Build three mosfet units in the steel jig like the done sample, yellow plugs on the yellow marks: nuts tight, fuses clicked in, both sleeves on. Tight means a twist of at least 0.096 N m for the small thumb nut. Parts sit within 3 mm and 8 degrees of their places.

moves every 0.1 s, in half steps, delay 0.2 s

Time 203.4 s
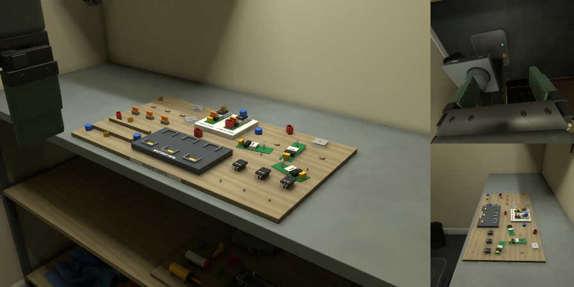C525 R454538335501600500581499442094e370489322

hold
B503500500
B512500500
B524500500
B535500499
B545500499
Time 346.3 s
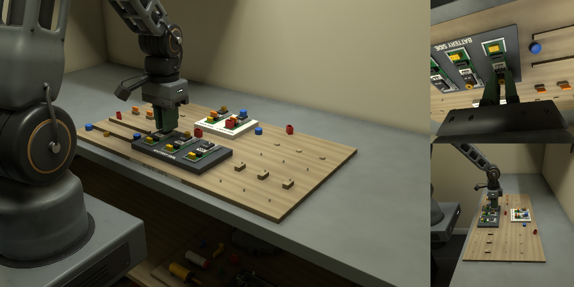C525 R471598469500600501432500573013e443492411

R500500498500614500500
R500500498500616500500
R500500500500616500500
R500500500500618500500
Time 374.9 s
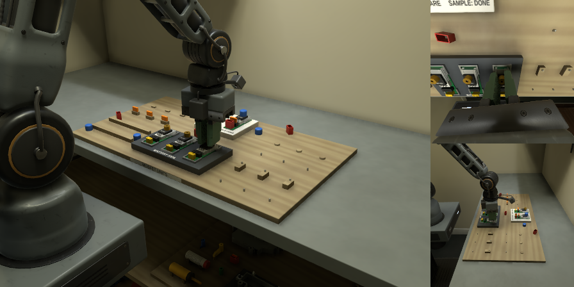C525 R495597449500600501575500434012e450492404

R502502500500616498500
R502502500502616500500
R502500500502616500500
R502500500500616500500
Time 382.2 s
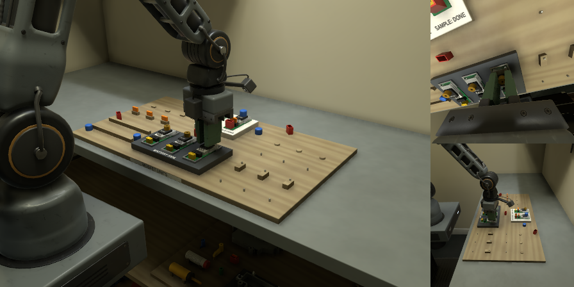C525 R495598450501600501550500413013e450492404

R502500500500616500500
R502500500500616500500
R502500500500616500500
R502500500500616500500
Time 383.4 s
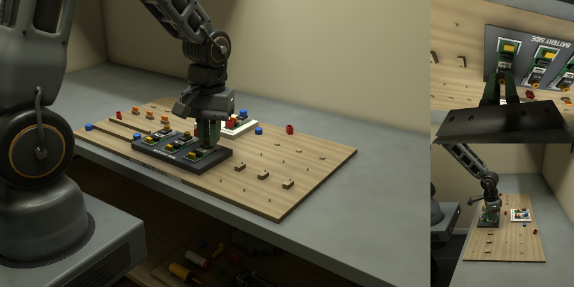C525 R496598450501600501410500544013e450492404

hold
hold
R500500500500500500510
R500500500500500500507
hold
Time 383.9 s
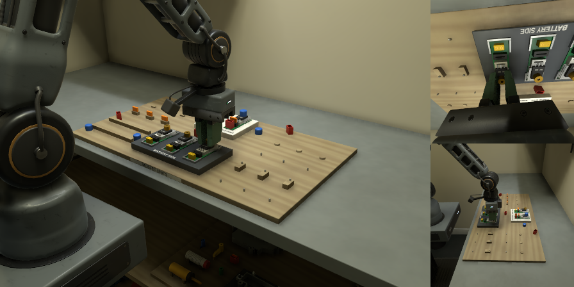C525 R496598450501600500416501554013e450492404

hold
hold
hold
R500500500500484500500
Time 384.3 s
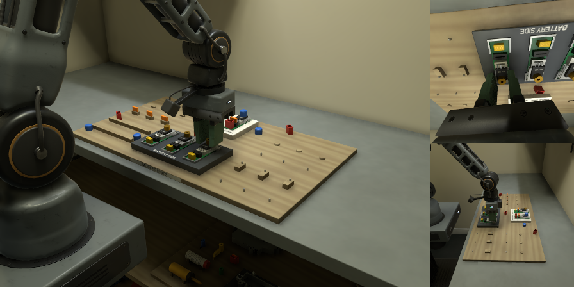C525 R496598450501600500416501554023e450492404

R500500500500456500500
R500500500500426500500
R500500500500402500500
R500500500500388500500
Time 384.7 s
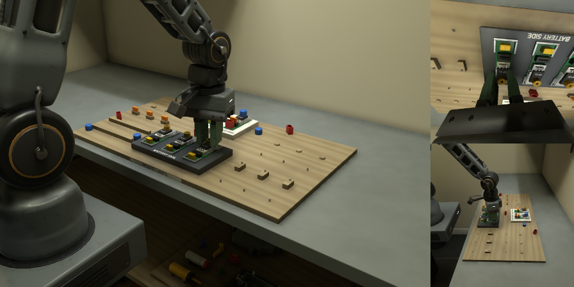C525 R496598450501600501403501525020e450492404

R500500500500384500500
R500500500500384500500
R500500500500384500500
R500498500500384500500
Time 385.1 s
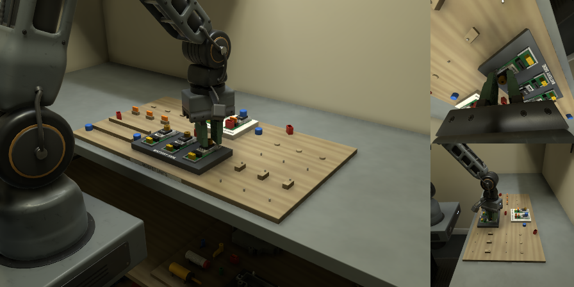C525 R496598450501600501419501442020e450492404

R500498500500384500500
R500500500500384500500
R500500500500384500500
R500500498500384500500
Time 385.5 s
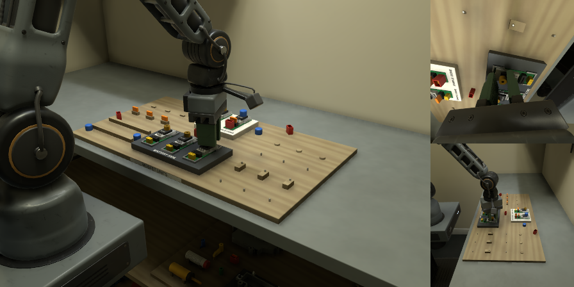C525 R496597450501600501483501401020e450492404

R500500498500384500500
R500500500500384500500
R500500500500384498500
R500500500500384498500
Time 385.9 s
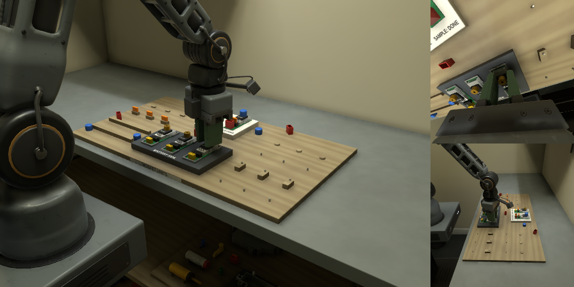C525 R496598450500600501574501432020e450492404

R500500500498384500500
R502500500498384500500
R502500500500384500500
R500500498500384500500
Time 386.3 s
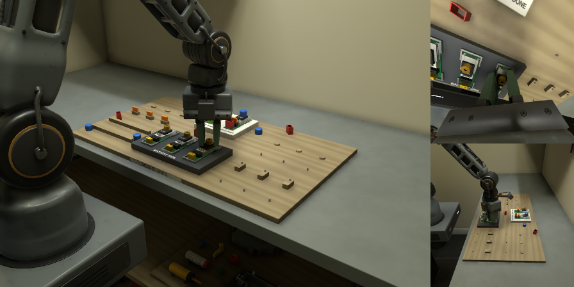C525 R496598450500600501599499514020e450492404

R500500500500384500500
R500500500500384500500
R500500500500384500500
R500500500500384500500
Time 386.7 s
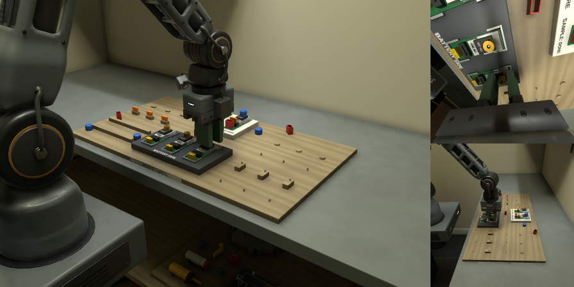C525 R496598450500600501551499586020e450492404

R500500502500384500500
R500500500500394500500
R500500500500416500500
R500500500500446500480
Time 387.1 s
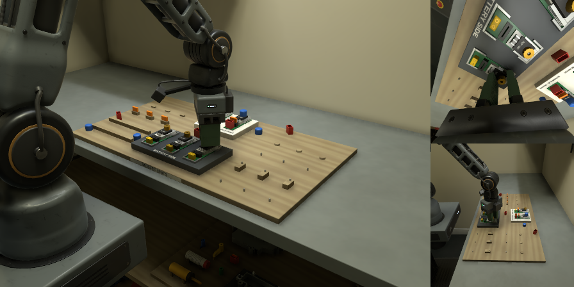C525 R496598450500600500468500595020e450492404

R500500500500476500500
hold
hold
hold
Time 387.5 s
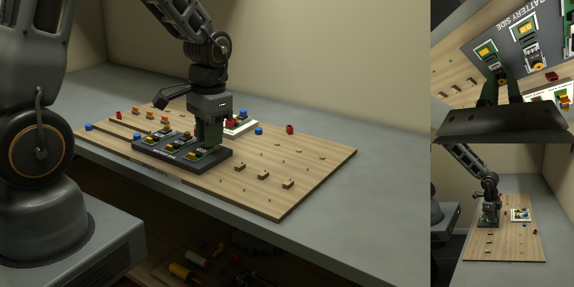C525 R496598450500600500445500584015e450492404

hold
R500500500500516500500
R500500500500544500500
R500500500500574500500
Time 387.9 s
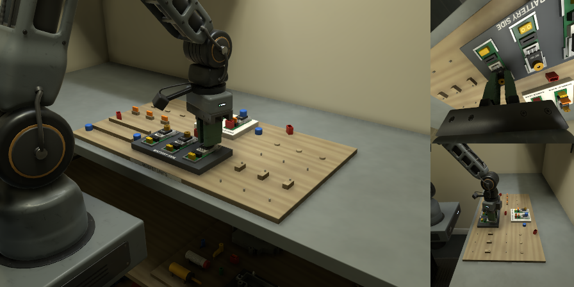C525 R496598450500600500450500586012e450492404

R500500500500598500500
R500500500500612500500
R500500500500616500500
R500500500500616500500
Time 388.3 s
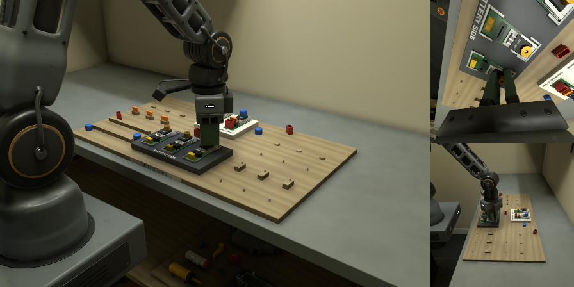C525 R496598450500600501517499599012e450492404

R500500500500616500500
R500500500500616500500
R500500500500616500500
R500500500500616500500
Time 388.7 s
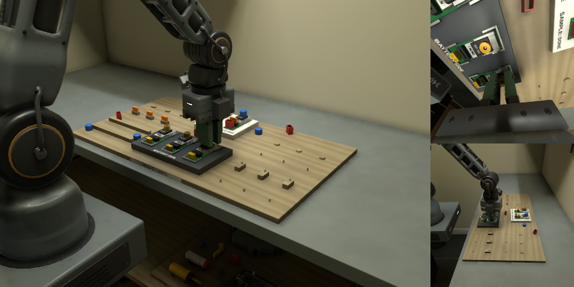C525 R496598449500600501587499549012e450492404

R500500500500616500500
R500500500500616500500
R500500502500618500500
R500500502500616500500
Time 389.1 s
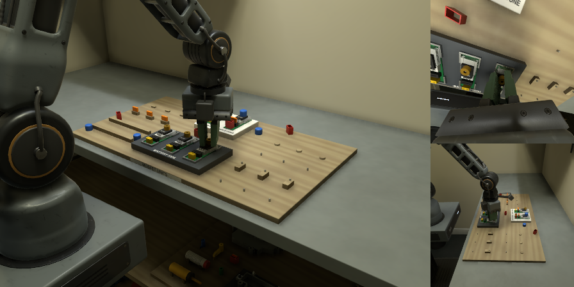C525 R496598449500600501593500463012e450492404

R502500502500616500500
R502500502500616500500
R502500500500616498500
R502500500500616498500
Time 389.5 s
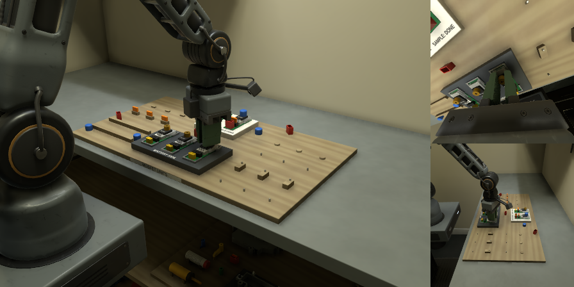C525 R495598450500600501530500405012e450492404

R502500500502616500500
R502500500502616500500
R502500500500616500500
R502500500498616500500
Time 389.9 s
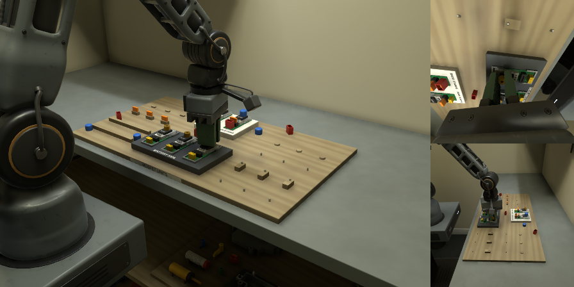C525 R495598450500600501444501417012e450492404

R502500500500616500500
R502500500500616498500
R502500498500616498500
R500500498500604500500
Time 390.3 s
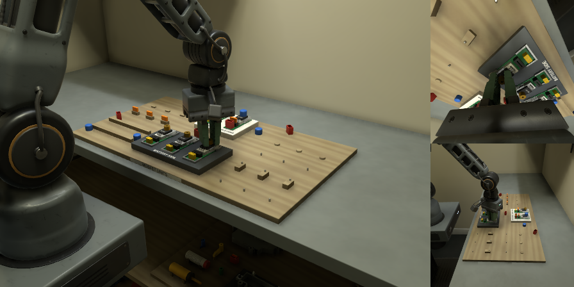C525 R496598450501600501400501491012e450492404

R500500498500584500500
R500500500500556500500
R500500500500526500500
hold
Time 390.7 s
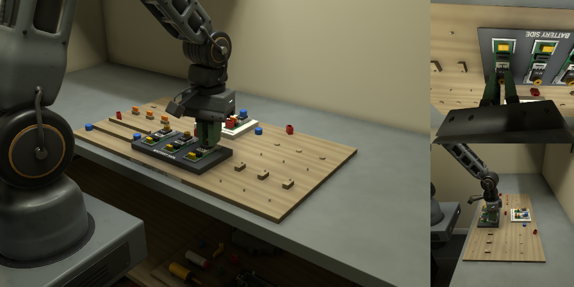C525 R496598450501600501414500552012e450492404

hold
R500500500500498500510
R500500500500500500507
R500500500500500500500
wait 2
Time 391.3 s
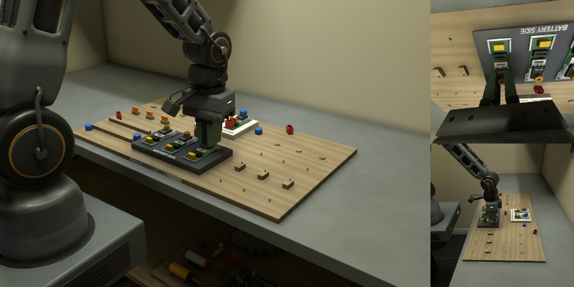C525 R496598450501600501416500554012e450492404

hold
R500500500500496500500
R500500500500470500500
R500500500500440500500
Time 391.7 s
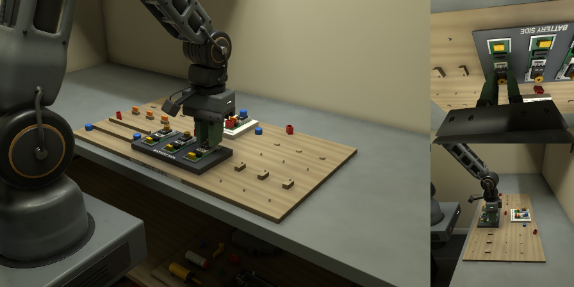C525 R496598450501600501415500553019e450492404

R500500500500414500500
R500500500500394500500
R500500500500384500500
R500498500500384500500
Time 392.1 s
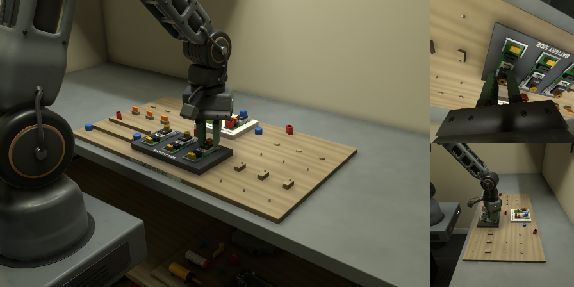C525 R496598450501600501400501494019e450492404

R500498500500384500500
R500500500500384500500
R500500500500384500500
R498500500500384500500
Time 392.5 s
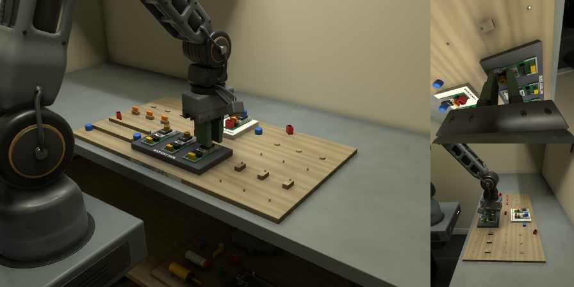C525 R496598450501600501442501418019e450492404

R498500498500384500500
R500500498500384500500
R502500500500384500500
R500500500500384500500
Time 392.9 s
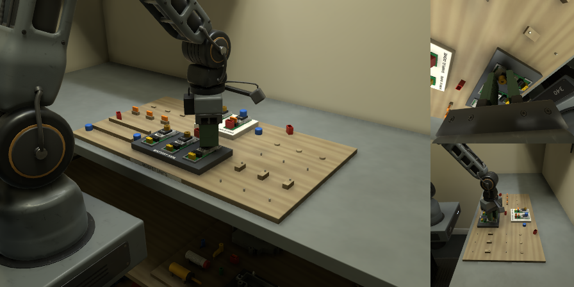C525 R496598449501600501527501404019e450492404

R500500500500384500500
R500498500500384500500
R500500500500384500500
R502500500500382498500
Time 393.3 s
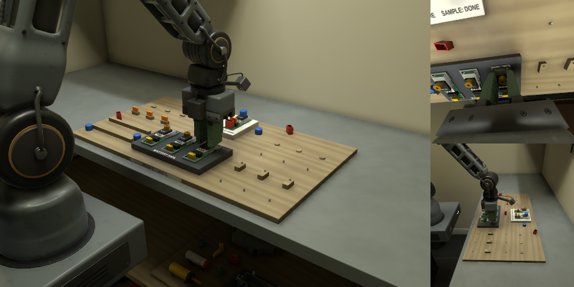C525 R496598450500600501592500460019e450492404

R502500498500384498500
R500500498500386500500
R500500500500384500500
R502500502500382500500
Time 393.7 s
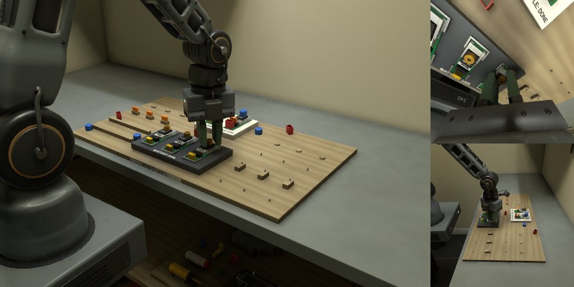C525 R496598449500600501589499546019e450492404

R500500500498384500500
R500500500500384500500
R500500500500384500500
R500500500500388498500
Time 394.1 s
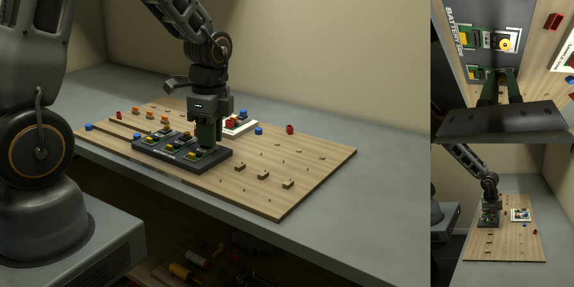C525 R496598450500600501520499598019e450492404

R500500502500404500500
R500498500500428500481
R500500500500462500500
R500500500500488500500
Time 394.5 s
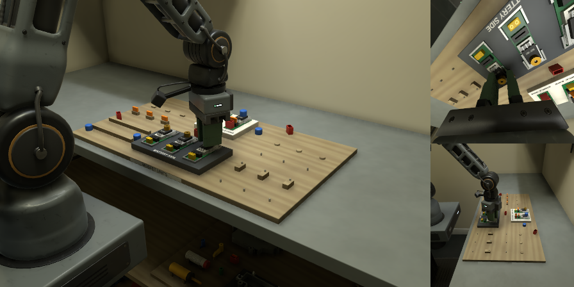C525 R496598450501600501450500587019e450492404

hold
hold
hold
R500500500500504500500
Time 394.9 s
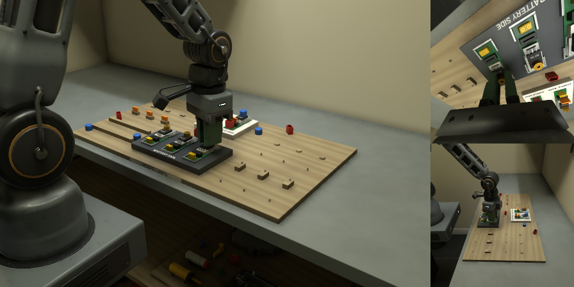C525 R496598450501600500445500584013e450492404

R500500500500526500500
R500502500500550500500
R500502500500574500500
R500502500500590500500
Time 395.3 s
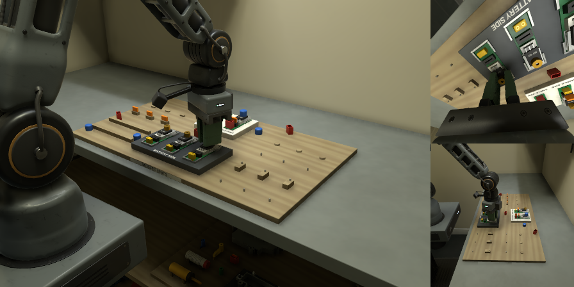C525 R496598450501600501463500593013e450492404

R500502500500596500500
R500502500500598500500
R500502500500598500500
R500502500500598500500
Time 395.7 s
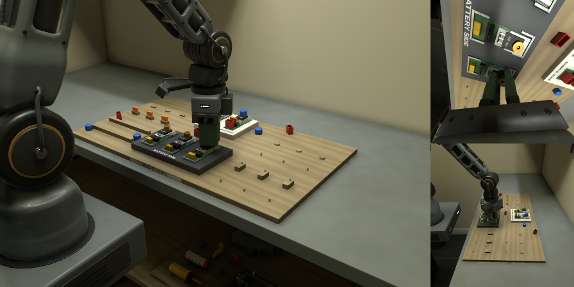C525 R496598450500600500533499594013e450492404

R500500500502598500500
R500500500502600500500
R500500500500600500500
R500500500500596500500
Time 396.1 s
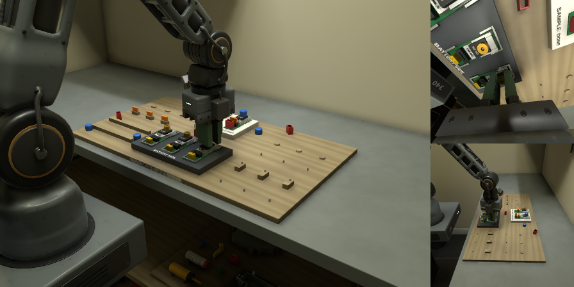C525 R496598449500600501588499547012e450492404

R500500500500580500500
R500500500500562500500
R500500500500534500500
R500500500500512500500
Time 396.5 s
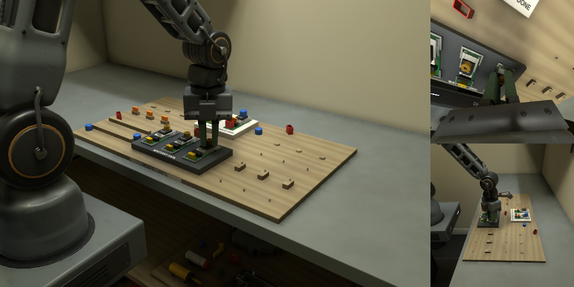C525 R496598449501600501599500488012e450492404

hold
hold
R500500500500502500510
R500500500500502500507
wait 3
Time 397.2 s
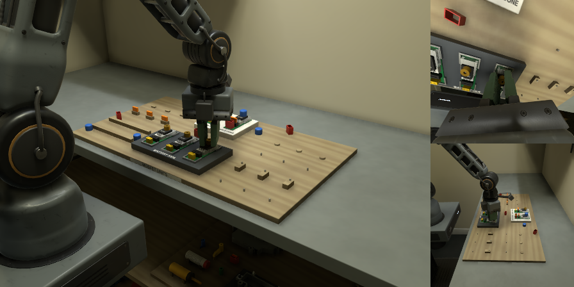C525 R496598449501600501599500483013e450492404

hold
hold
hold
R500480500
R500462502
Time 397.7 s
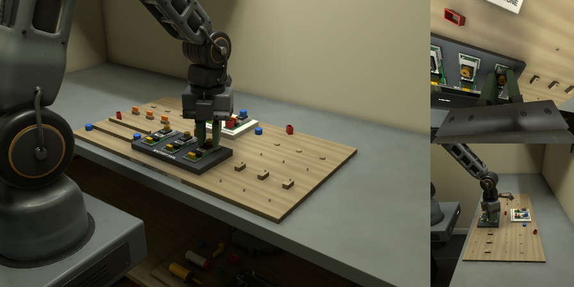C525 R496598449501600501598500482020e450492404

R491470512500502500500
R481490529500508500508
R465500558500516500500
R448502581500522500500
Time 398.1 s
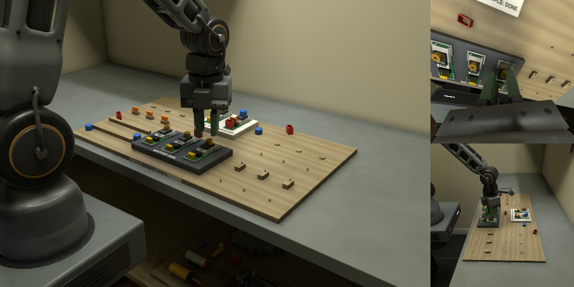C525 R494592453501600501598499480020e447491403

R439500593500526500500
R438500597500528502500
R438504599502530502500
R438510597502532500500
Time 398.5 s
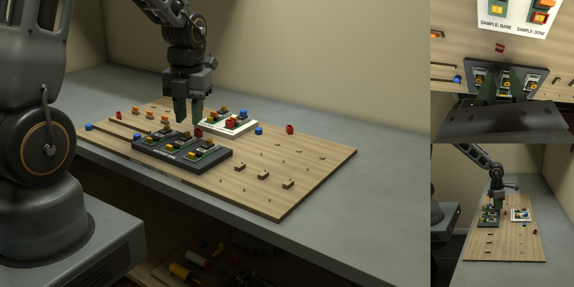C525 R481592472501600501592500462028e446493412

R444520588500530500500
R453532576500528500500
R468530552502520500500
R479520530502512500500
